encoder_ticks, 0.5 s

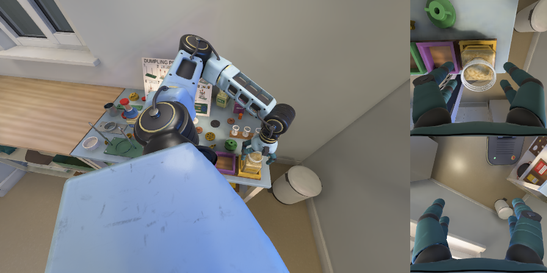R joints 0 110 30 117 -57 105 127, 342 -335 413, 0 0 -100, 0 100 0, 112, tips 19 -66 131, 19 66 131, -19 66 131, -19 -66 131. L joints 102 68 -119 128 -98 73 28, 367 243 128, 0 0 -100, 85 -53 0, 84, tips 19 50 131, 19 -50 131, -19 -50 131, -19 50 131. Torso joints 761. Base. Head 69 54. Camera 79 68 631, 21 55 -81, 93 -36 0
2053,3304,2388,3375,1397,3248,3488,112,19,-66,131,19,66,131,-19,66,131,-19,-66,131,3203,2820,697,3505,932,2879,2367,84,19,50,131,19,-50,131,-19,-50,131,-19,50,131,761,0,0,2048,2834,2662

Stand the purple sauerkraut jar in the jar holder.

2053,3305,2388,3374,1397,3247,3488,112,19,-66,131,19,66,131,-19,66,131,-19,-66,131,3299,2910,773,3486,996,3033,2273,85,19,51,131,19,-51,131,-19,-51,131,-19,51,131,761,0,0,2048,2834,2662
